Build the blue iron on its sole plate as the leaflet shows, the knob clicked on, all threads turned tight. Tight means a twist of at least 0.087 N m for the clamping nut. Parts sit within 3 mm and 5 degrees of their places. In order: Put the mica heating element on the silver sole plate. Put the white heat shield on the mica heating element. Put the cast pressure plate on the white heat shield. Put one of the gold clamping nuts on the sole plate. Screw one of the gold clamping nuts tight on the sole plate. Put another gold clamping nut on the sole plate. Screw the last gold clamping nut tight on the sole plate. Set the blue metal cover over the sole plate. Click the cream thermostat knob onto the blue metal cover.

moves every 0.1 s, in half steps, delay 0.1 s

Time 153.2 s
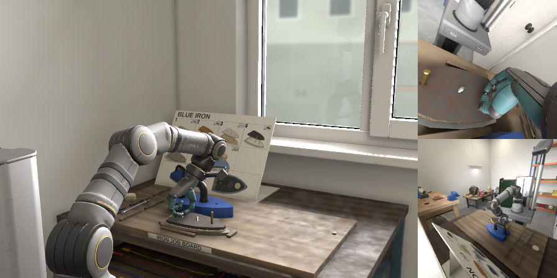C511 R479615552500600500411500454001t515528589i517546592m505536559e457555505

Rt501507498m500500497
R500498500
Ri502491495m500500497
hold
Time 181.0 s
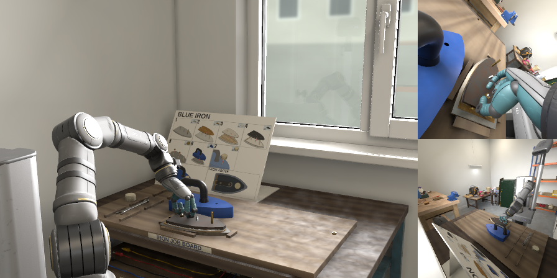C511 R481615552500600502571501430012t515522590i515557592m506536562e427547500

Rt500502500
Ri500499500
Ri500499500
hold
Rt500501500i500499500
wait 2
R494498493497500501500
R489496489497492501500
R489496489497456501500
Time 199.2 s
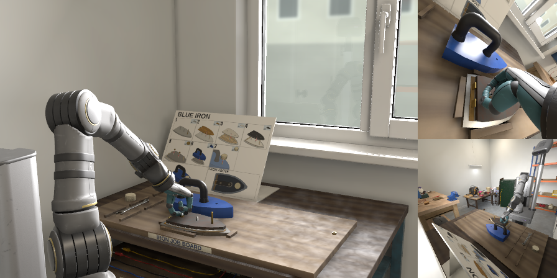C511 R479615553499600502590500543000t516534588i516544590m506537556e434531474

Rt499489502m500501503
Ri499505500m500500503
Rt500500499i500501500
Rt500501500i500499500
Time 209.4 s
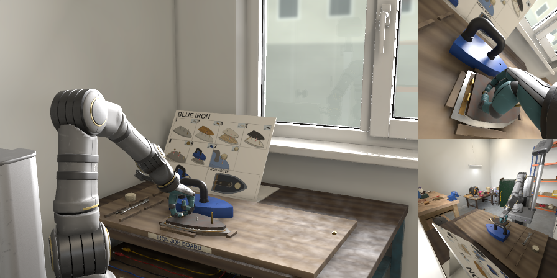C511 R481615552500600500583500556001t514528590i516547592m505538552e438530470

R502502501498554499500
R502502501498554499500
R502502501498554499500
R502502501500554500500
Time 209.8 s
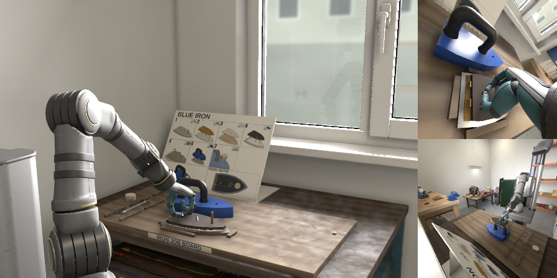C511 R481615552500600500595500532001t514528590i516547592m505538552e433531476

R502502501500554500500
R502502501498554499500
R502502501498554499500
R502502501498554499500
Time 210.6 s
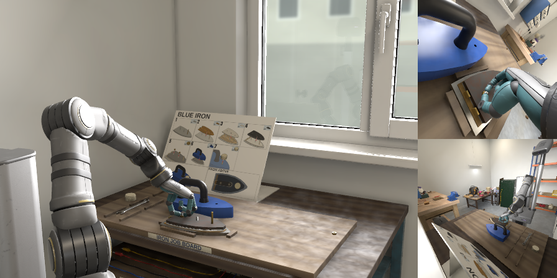C511 R480615551500600500598500482001t514528590i516547592m505538552e427537486

hold
R502502501498502499500
hold
hold
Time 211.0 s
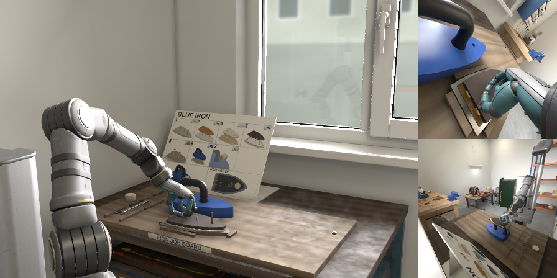C511 R480615551500600500598500480001t514528590i515547592m505538552e427537487

R504502502500516500500
R504502502500530500500
R502502501500544500500
R502502501498550499500
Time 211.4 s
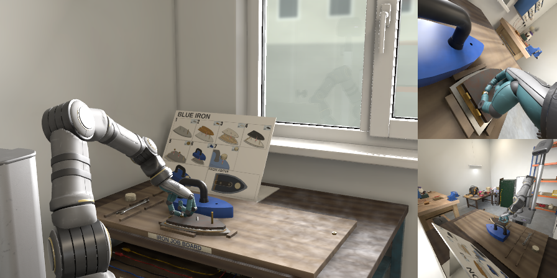C511 R480615551500600501595500469001t514528590i515547592m505538552e426539489

R502502501498552499500
R502502501500552500500
R502502501499552502500
R502502501499552502500
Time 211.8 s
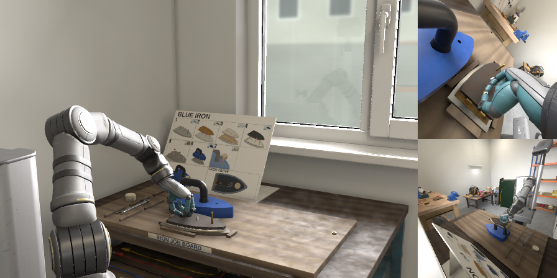C511 R480615551500600501584500445001t514528590i515547592m505538552e426543495

R502502501499552502500
R502502501500552500500
R502502501498554499500
R502502501498554499500
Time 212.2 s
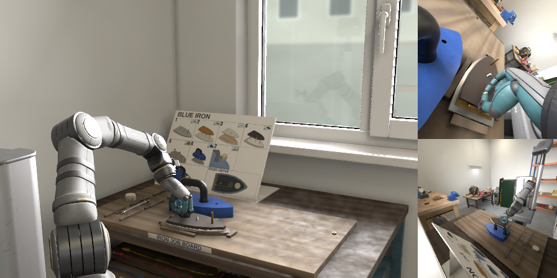C511 R480615551500600501566500425001t514528590i515547592m505538552e427548501

R502502501497554501500
R502502501499552502500
R502502501499552502500
R502502501500550500500
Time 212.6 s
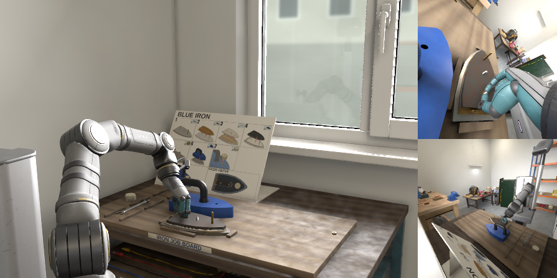C511 R480615552500600500543500410001t514529590i515547592m505538552e431553506

R503502499500538500500
hold
hold
Rt505517491
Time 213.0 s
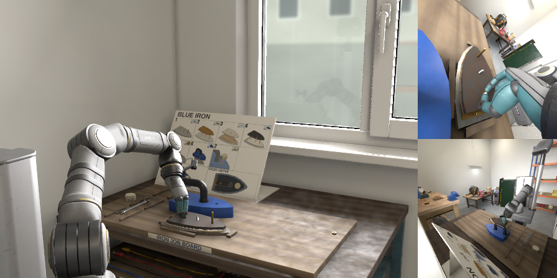C511 R480615552501600500528500404001t514528590i515547592m505538552e433555508

hold
hold
R503500499500500500500
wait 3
Rt503511495i502491495
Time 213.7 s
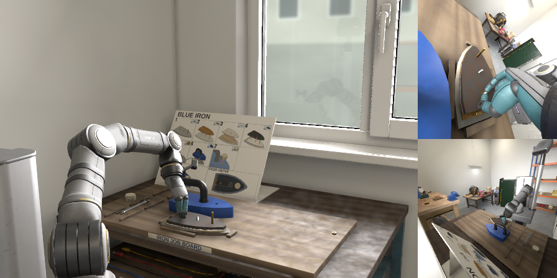C511 R480615552501600501527501404001t515529590i515547592m505538552e433555508

R503500499t500502499i500498499
Rt500499500i500501500
Rt500498500i499502500
Rt500497500i499503500
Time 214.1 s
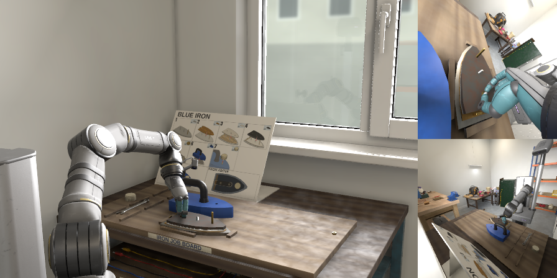C511 R480615552501600501527500404003t514528590i516547592m505538552e433555508

Rt500497500i499503500
Rt500495500i499506500m500499503
Rt500498500m500499505
hold
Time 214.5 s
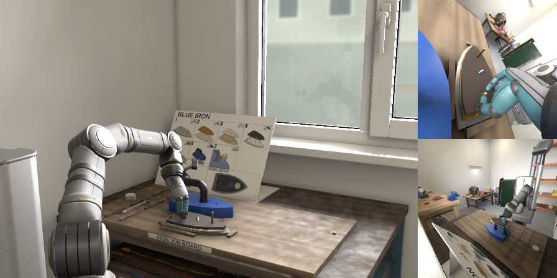C511 R480615552501600501527500404009t514523590i515553592m505537555e433555508

Rt500501500m500500505
Rm500500505
hold
Rm500500503
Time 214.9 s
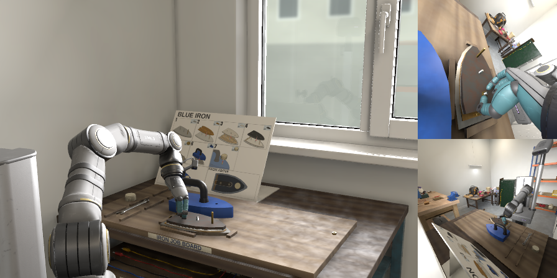C511 R480615552501600501527500404009t514524590i515554592m505537561e433555508

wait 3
R503502499
R503504499499492502500
R505504498499456502500
R505502498499412502500
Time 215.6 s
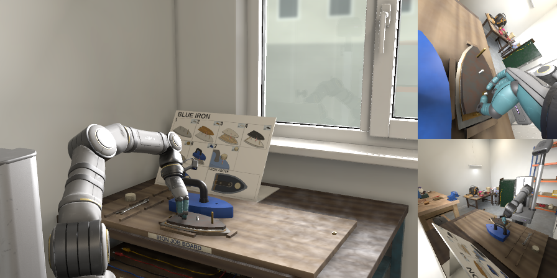C511 R480615551500600500532500405009t514524590i515554591m505537562e432555508

R504502500500376500500
R504500500500356500500
R504502502498348499500
R504502502498346499500
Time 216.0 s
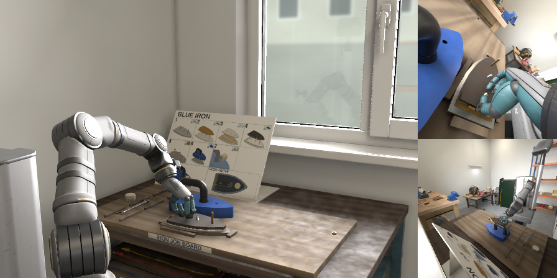C511 R481615551500600500584500446009t514524590i515554591m505537562e426543496

R501502503500344500500i500501501
R500502504500344500500
R498502504502344501500
R497504503502350501500
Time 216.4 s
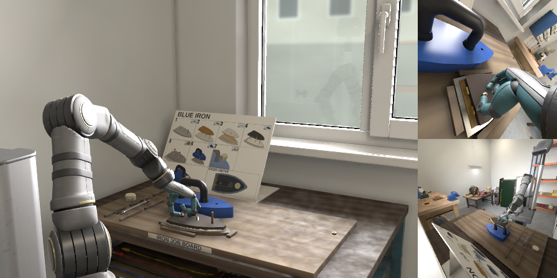C511 R481615552500600499597500524009t514524590i515554592m505537562e432532478

R497504503502370501500t500501501
R497502503502394501500
R501502503501414498500
R500502504501426498500
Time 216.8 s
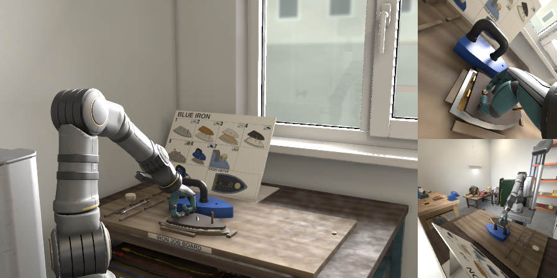C511 R481615552499600500564501577008t514525591i515555591m505537562e440529468

R503502503501430498500t500499500
R504502502500430500500
R503502503502428501500
R502502505502428501500
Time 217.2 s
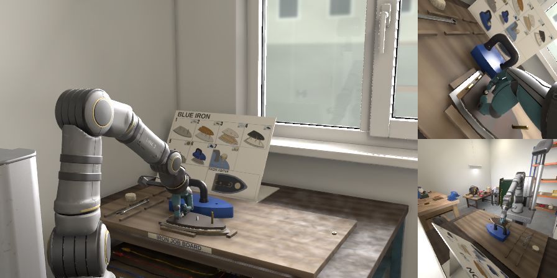C511 R481615552501600499532501595009t514525591i515554591m505537562e442529467

R500502506503436503500i499500502
R500502506503456503500
hold
R500502504
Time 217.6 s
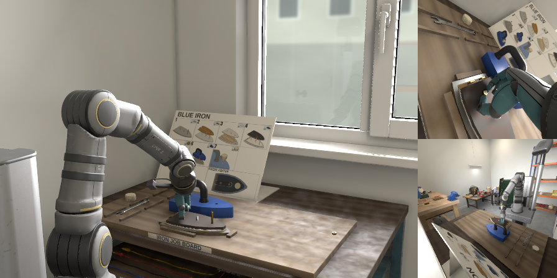C511 R481615552501600500505500600008t514524591i515553592m505537562e444530469

Ri499502501
R501502503499500502500
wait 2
Ri499502501
Rt500505500i500495501
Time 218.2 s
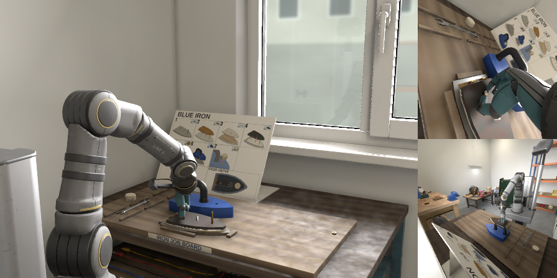C511 R481615552501600500503500600008t514524591i515554592m505537562e444530470

Ri500495500
Ri501495500
Ri501494500
Rt500498499i500498499
Rt501505496i501493496m500500498
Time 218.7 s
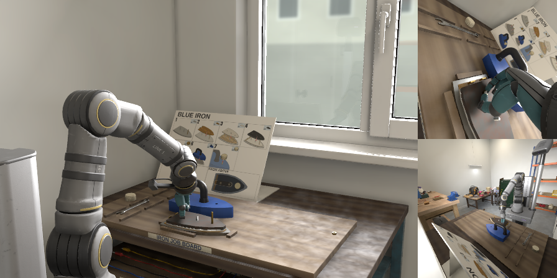C511 R481615552501600500503500600002t514528591i515548592m505537562e444530470

Rt502512492i503488491m500500497
Rt502514492i503485490
Rt502515492i504483490m500500497
hold
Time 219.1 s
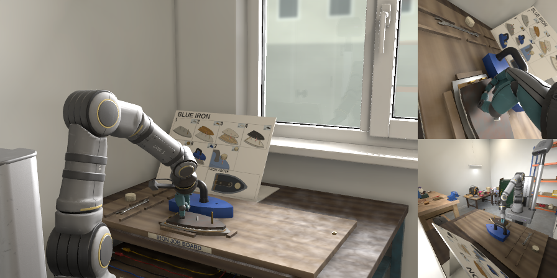C511 R481615552501600500504500600001t515529589i515548591m505537559e444530470

Rm500500497
Ri504484488
hold
Rm500500498
R500502500499508502500
R500502500499522502500
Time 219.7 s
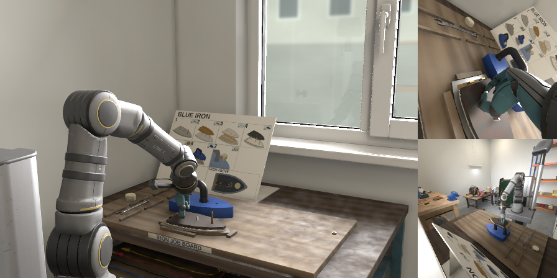C511 R481615552500600500504500600000t516529590i515547592m505537556e444530470

R500502500500536500500m500500498
R500502500500546500500
R500502500500552500500
R500502500499554502500
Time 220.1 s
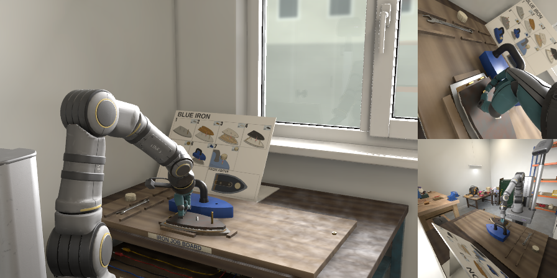C511 R481615552501600500521500598001t516529590i515547592m505537553e443529468

R500502500500554500500
R500502500502554501500
R500502500502554501500
R500502500502554501500
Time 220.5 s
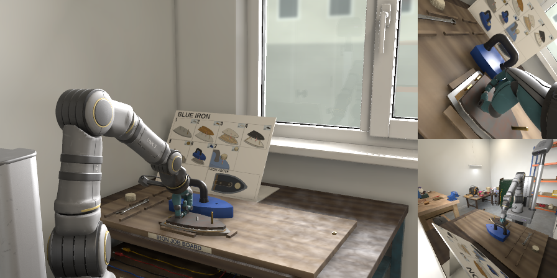C511 R481615552500600499547501588001t516529590i515547592m505537553e441529467

R502502501500554500500
R502502501500556500500
R502502501500556500500
R502502501501556498500
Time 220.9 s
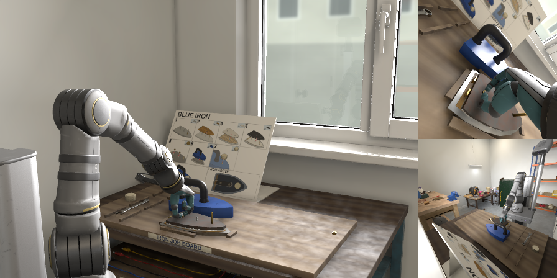C511 R481615552499600499569501573001t516529590i515547592m505537553e439529468

R502502501501556498500
R502502501501556498500
R502502501501556498500
R502502501500554500500
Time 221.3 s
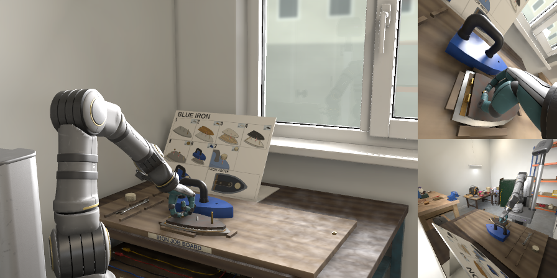C511 R481615552500600500586500551001t515529590i515547592m505537553e437530472

R501502503500548500500
R501502503500534500500
hold
hold
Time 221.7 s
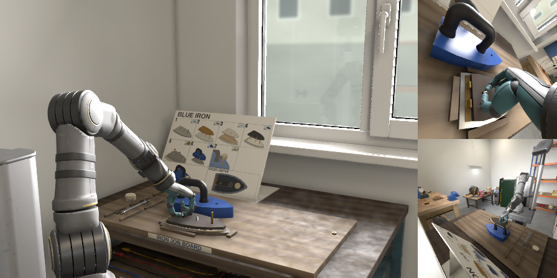C511 R481615552500600500595500530001t515529590i515547592m505537553e434531476

hold
hold
R504502502500516500500
R504502502500532500500
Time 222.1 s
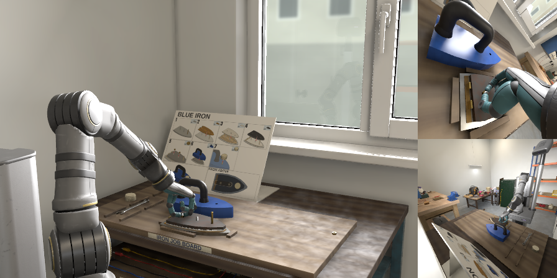C511 R481615552500600500596500528001t514529590i515547592m505537553e434532476

R502502501500546500500
R502502501500552500500
R502502501500554500500
R502502501500556500500
